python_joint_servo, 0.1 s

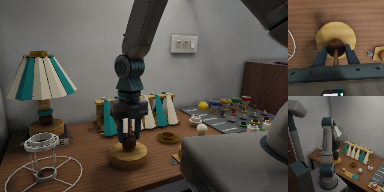R joints -49 38 -5 119 8 23 25, 369 308 864, 0 0 -100, 23 -97 0, 44. Torso joints 568. Base. Camera -206 389 1157, 94 -21 -26, -21 -98 2
arm.servo_j([-0.853, 0.664, -0.084, 2.077, 0.135, 0.404, 0.431])
arm.gripper.move(0.044)
torso.move(0.568)
base.move(0.000, 0.000, 0.000)

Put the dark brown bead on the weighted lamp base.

arm.servo_j([-0.849, 0.678, -0.080, 2.077, 0.137, 0.388, 0.429])
arm.gripper.move(0.041)
